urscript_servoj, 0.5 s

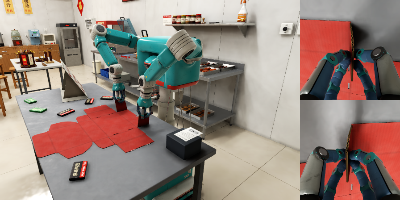R joints 106 34 -124 122 77 -31 65, 320 -95 67, -1 18 -98, 71 69 12, 6, tips 0 -13 121, 6 0 123, 0 6 123, -13 0 120. L joints 95 57 -120 129 73 -40 48, 326 192 67, 1 -18 -98, -71 69 -13, 7, tips 0 13 121, 6 0 124, 0 -7 123, -14 0 120. Torso joints 474. Base. Camera 882 1049 547, -54 -77 -35, -82 58 -1
servoj([1.8572, 0.5928, -2.1644, 2.1339, 1.3496, -0.5399, 1.1265]) # right
rq_move(242) # right
set_thumb([0.000, -0.013, 0.121]) # right
set_index([0.006, 0.000, 0.123]) # right
set_middle([0.000, 0.006, 0.123]) # right
set_ring([-0.013, 0.000, 0.120]) # right
servoj([1.6629, 0.9927, -2.0944, 2.2453, 1.2751, -0.6906, 0.8359]) # left
rq_move(241) # left
set_thumb([0.000, 0.013, 0.121]) # left
set_index([0.006, 0.000, 0.124]) # left
set_middle([0.000, -0.007, 0.123]) # left
set_ring([-0.014, 0.000, 0.120]) # left
set_torso([0.474])
set_base([0.000, 0.000, 0.0000])

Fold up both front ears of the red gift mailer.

servoj([1.7643, 0.7293, -2.1343, 2.1802, 1.1673, -0.4225, 1.1542]) # right
rq_move(188) # right
set_thumb([0.000, -0.026, 0.123]) # right
set_index([0.024, 0.000, 0.123]) # right
set_middle([0.000, 0.024, 0.123]) # right
set_ring([-0.030, 0.000, 0.122]) # right
servoj([1.6026, 1.1122, -2.0882, 2.2541, 1.3029, -0.5065, 0.6869]) # left
rq_move(184) # left
set_thumb([0.000, 0.028, 0.122]) # left
set_index([0.025, 0.000, 0.123]) # left
set_middle([0.000, -0.024, 0.122]) # left
set_ring([-0.031, 0.000, 0.122]) # left
set_base([0.000, 0.000, -0.0001])
